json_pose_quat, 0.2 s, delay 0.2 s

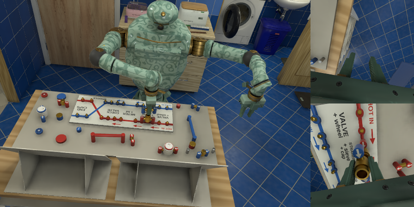R 495 -19 115, 0 1 -100, 99 12 0, 30. L 512 478 173, -1 1 -100, -12 99 1, 34. Base. Camera 1433 -48 1045, -73 5 -68, -4 99 11
{"right": {"position": [0.495, -0.019, 0.115], "rotation": [0.001, -0.663, -0.748, -0.004], "gripper": 0.030}, "left": {"position": [0.512, 0.478, 0.173], "rotation": [0.004, 0.061, -0.998, -0.004], "gripper": 0.034}, "base": [0.000, 0.000, 0.000]}

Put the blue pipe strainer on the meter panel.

{"right": {"position": [0.389, -0.022, 0.098], "rotation": [0.001, -0.695, -0.719, 0.002], "gripper": 0.018}}
